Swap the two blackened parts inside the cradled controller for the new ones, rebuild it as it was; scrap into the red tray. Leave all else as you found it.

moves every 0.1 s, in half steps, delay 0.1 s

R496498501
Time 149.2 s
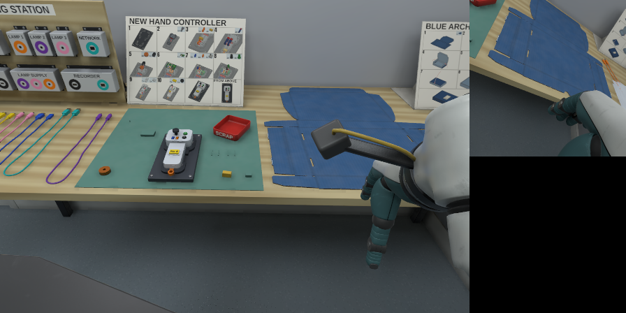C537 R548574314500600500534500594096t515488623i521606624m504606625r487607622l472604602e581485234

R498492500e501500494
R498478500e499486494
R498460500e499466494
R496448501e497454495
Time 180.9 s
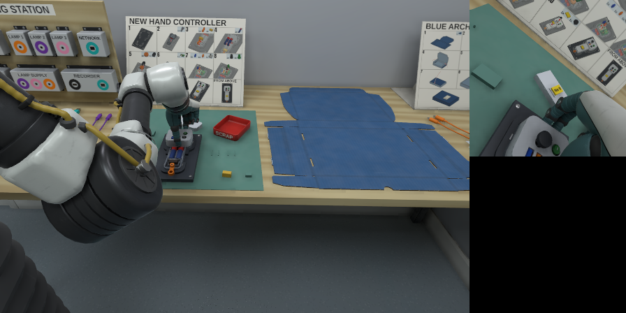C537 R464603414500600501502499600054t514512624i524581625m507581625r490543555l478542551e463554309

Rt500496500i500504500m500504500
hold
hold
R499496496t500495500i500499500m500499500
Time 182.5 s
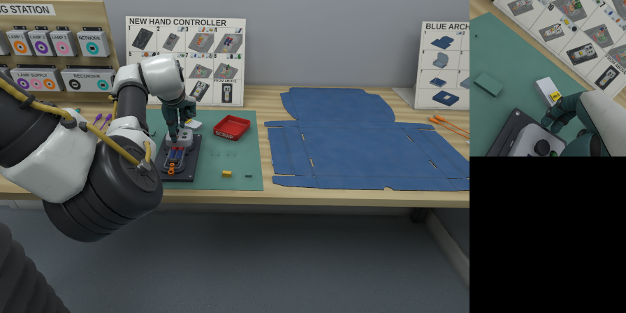C537 R462599414500600501502499600055t515511625i524581625m507582626r490540564l479539558e463554309

Rt500504500i500495500m500494500
Rt500504500i500495500m500494500
Rt500504500i500495500m500494500
Rt500504500i500495500m500499499
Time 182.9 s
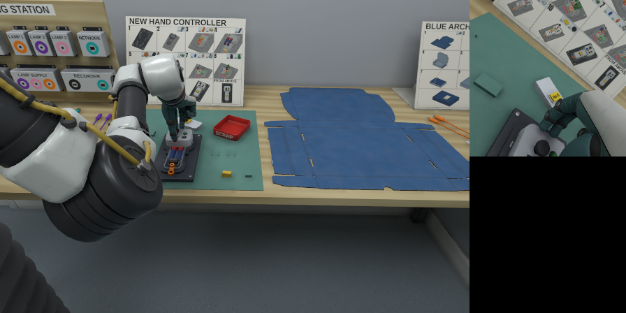C537 R462599414500600501502499600045t515516625i524575625m507577626r490540566l479539559e463554309

Rt500504500i500495500
Rt500505500i500499500
Rt500502500i499498500m500498500
Rt500507499i499495499m500496500r500501498l500500499
Rr500500497l500500497
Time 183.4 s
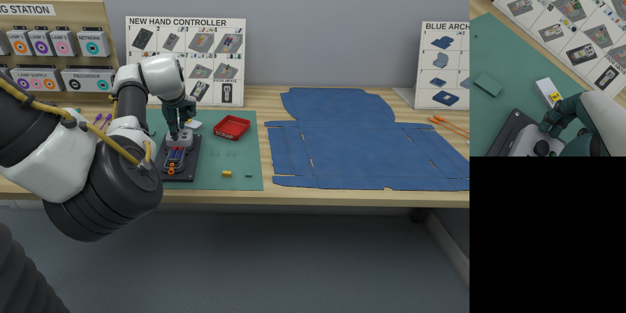C537 R462599414500600501502499600041t515519625i524574626m507576625r490540566l479539559e463554309

Rm500497499r500500497
Rt501506499i500495499m500496499r500500497
Rt501507498i500496499m500496499r500500497l501501498
R498494501t501507499i500496500m500496500l501501498
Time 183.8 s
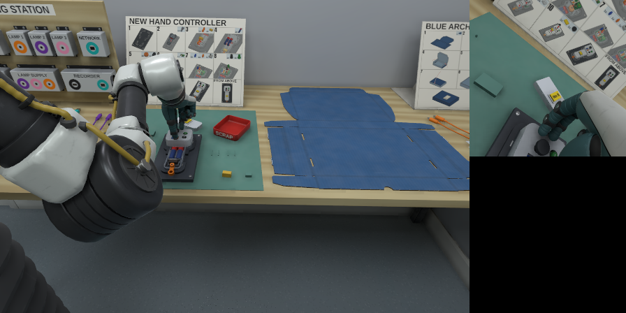C537 R462599414500600500502500600030t515525624i523568625m506571624r490540563l478539557e463554309

R498486501t500507499i500496500m500496500r500501497l501501498
R498478499t500506499i500496499m500496499l500501498
R498480499t499498502i500498501m500498501r500500506l500499505
Rt499498502i500499501m500497501
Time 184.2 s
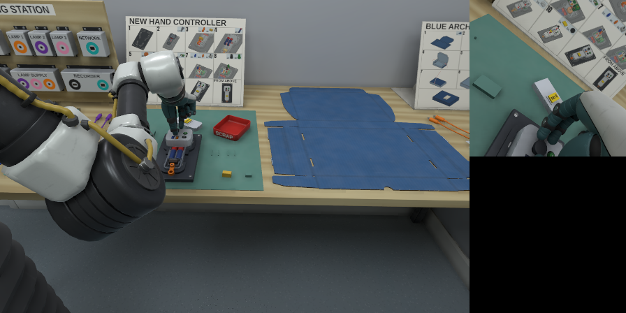C537 R462597414500600501502499600016t516533622i523563624m506566624r490541560l479541554e464554309

Rt499499502i500499501
Rt500503500i500496500m500496500
Rt500505500i500495500m500495500
Rt500505500i500495500
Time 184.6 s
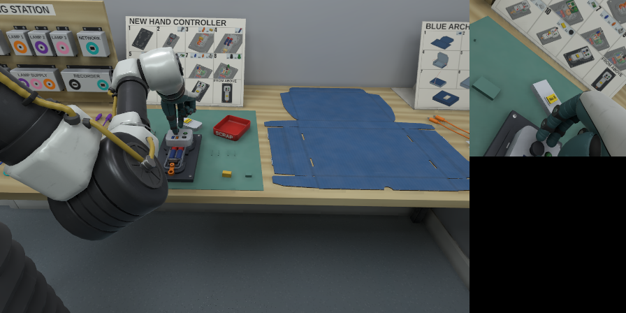C537 R462596414500600501502499600015t515532624i523561625m506563625r490540566l479539560e465553309

Ri500495500m500495500
Rt500504500i500501500m500495500
Rt500489500i500511499m500510500
Rt500485499i500514499m500512500
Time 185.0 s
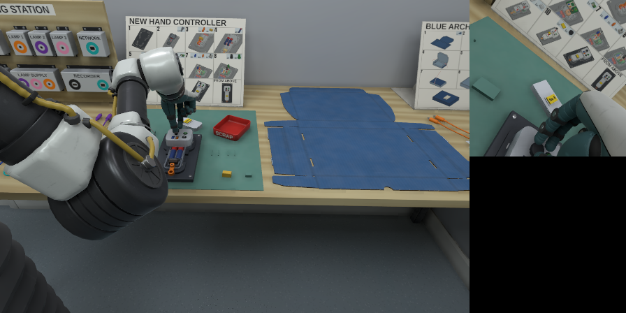C537 R462596414500600501502499600005t515536625i524557626m506557625r490540566l479539560e465553309

hold
Rt500495500i500503500
Rt500501500
hold
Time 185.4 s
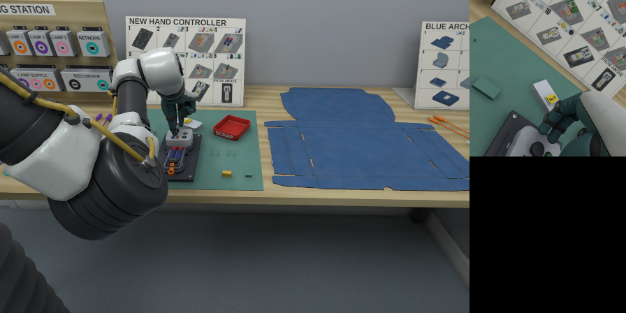C537 R462596414500600501502499600031t515523624i524570625m506568625r490540566l479539560e465553309

hold
R494500502
R493504504
R495508504498500499500
R498508501
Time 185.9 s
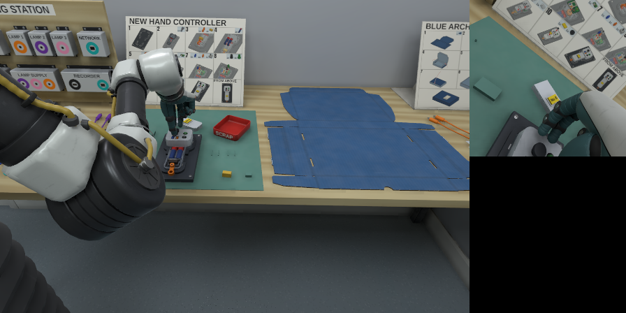C537 R461597414500600501502499600029t515525624i524569625m506569625r490540566l479539560e464554310

R498504499500500500500
hold
hold
hold
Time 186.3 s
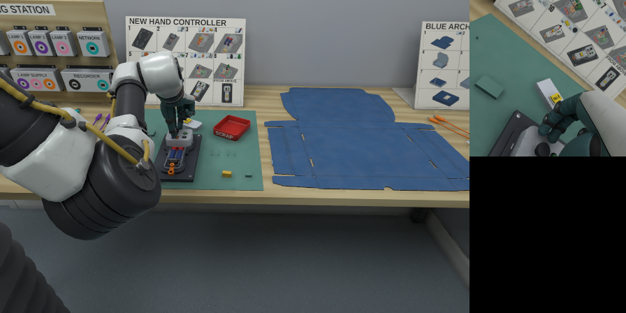C537 R461599414500600500502500600029t515525624i524569625m506569625r490540566l479539560e463555310

R498496501t500504500i500496500m500495500
hold
Rm500495500
Rt500503500i500496500m500495500
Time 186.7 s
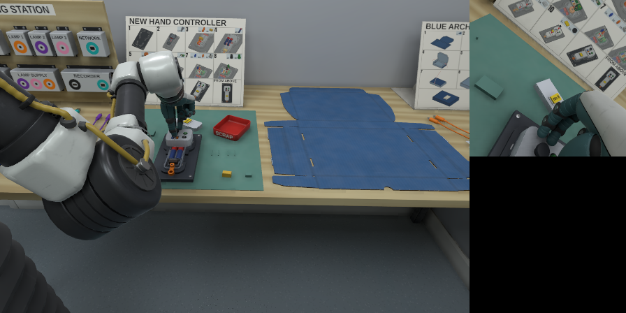C537 R461598415500600500502500600022t515528624i524566625m506564625r490540566l479539560e463555310

Rt500503500m500495500
Rt500503500i500496500m500495500
Rt500503500i500496500m500495500
Rt500499500i500496500m500499500
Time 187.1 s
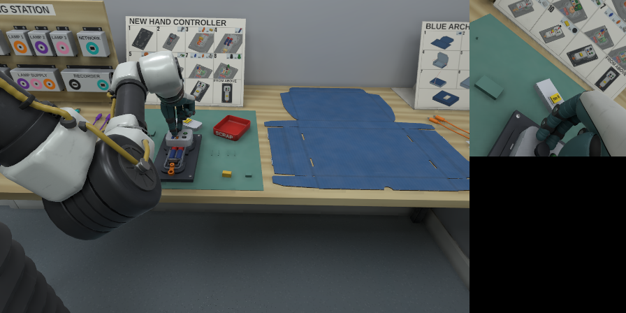C537 R461598415500600500502500600015t515531624i524562625m507559626r490540566l479539560e463555310

Ri500496500
Ri500496500
Ri500496500
Rt500502500i499500500m500498499
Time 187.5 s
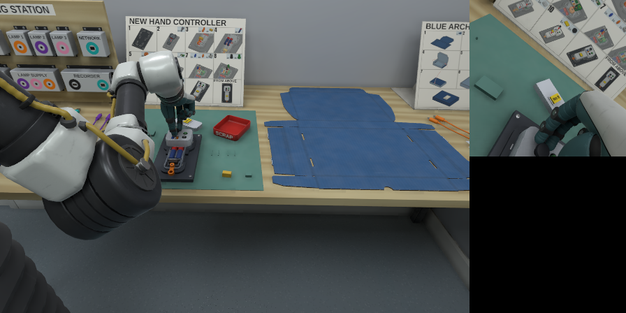C537 R461598415500600500502500600014t515529624i524558625m507559626r490540566l479539560e463555310

Rt500507499i499498499m500496499r500500498l500500498
Rt500509498i499497498m499495498r500500497l501500497
R499496498t500509497i499496498
R499490498r500500497l501501497
R498484501t501509498i499495499m500494498r500500497
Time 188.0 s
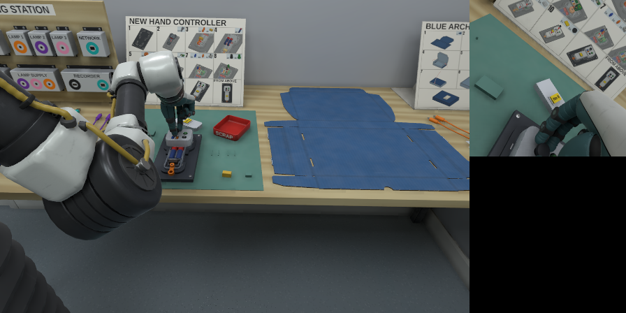C537 R461598414500600500502500600011t515532624i523557625m506558625r490540563l479539557e463554310

R498476501r500500497l500500498
R498472501r500500497l500500498
R499474498
R498480499t500509497r500501497l500501498
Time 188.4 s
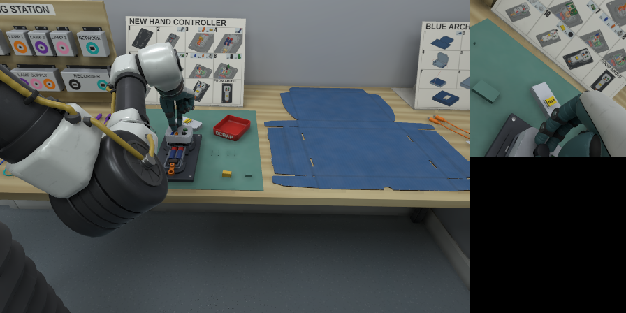C537 R461594415500600500502500600010t515531624i523557625m506557626r490540560l479540554e465553311

R498488499
hold
Rm500495498r499501498l500501498
R498496501
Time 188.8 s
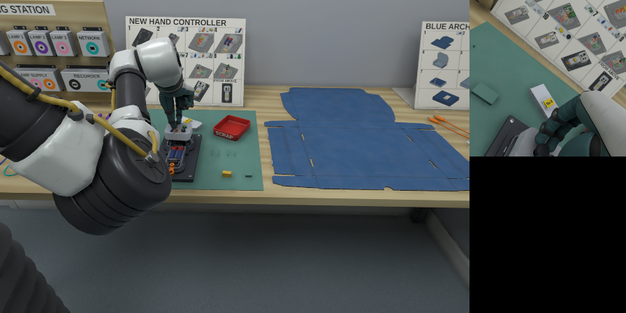C537 R461592414500600500502500600010t515531624i523557625m506557626r490541558l479541552e466553311

hold
Rr500502499
hold
R491496498500502500500
R479496500500504500500
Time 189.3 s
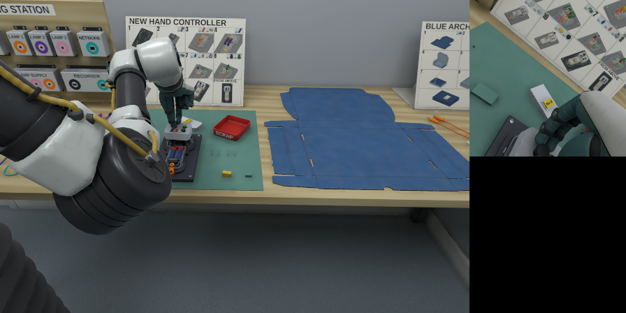C537 R461592415500600500502500600010t515531624i523557625m506557626r490543556l478542551e466553311

R460496499500510500500
R441498498500516500500
R420498498499520498500
R408496499499524498500
